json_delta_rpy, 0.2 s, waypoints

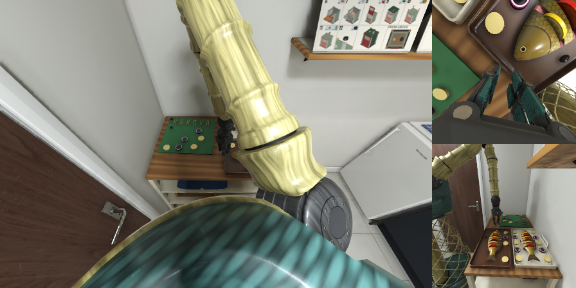R 483 -430 92, 0 -1 -100, -98 18 0, 25. Base. Head -40 51. Camera 107 -51 790, 49 -41 -77, -65 -76 0

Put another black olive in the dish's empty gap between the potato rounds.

{"arm": {"position": {"x": 101.5, "y": 29.2, "z": 0.3}, "rotation": {"roll": -0.1, "pitch": -0.4, "yaw": 25.8}}, "base": {"forward": 0.1, "left": 0.0, "turn_left": 0.0}, "head": {"pan": 0.2, "tilt": 0.0}}
